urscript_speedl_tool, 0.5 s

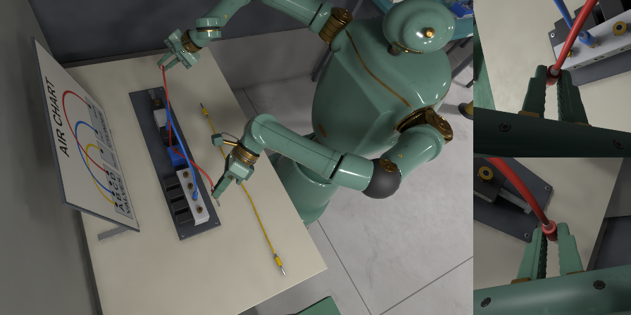R -119 732 771, -65 76 -6, -72 -59 36, 14. L 77 731 322, -43 76 -49, 12 59 80, 14. Base. Camera 875, 15 85 50, 98 -18 0

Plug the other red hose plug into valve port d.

speedl(in_tool([0.125, -0.058, 0.012, 0.30, 0.53, 0.36]), a=5) # right
rq_move(255) # right
speedl(in_tool([0.152, 0.100, -0.009, -0.30, 0.51, -0.36]), a=5) # left
rq_move(255) # left
set_base([0.000, 0.000, 0.000])
